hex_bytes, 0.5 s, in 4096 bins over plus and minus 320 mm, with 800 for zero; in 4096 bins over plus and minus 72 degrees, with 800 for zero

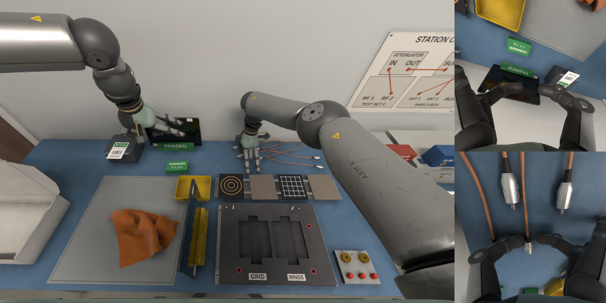R 76 648 535, -13 99 -8, 32 -4 -95, 17, tips 0 -18 128, 23 102 129, 0 17 130, -23 99 132. L -250 412 423, -7 97 24, -96 0 -28, 22, tips 0 21 129, 23 -103 129, 0 -19 131, -23 -103 129. Base. Head 0 49. Camera 649, 0 75 66, 100 0 0

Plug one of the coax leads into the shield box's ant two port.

8017FE805800800800DB580080080080080080080080080080081C7E6800800800800800800D2B800800800800800800800800800800800800800800800800800
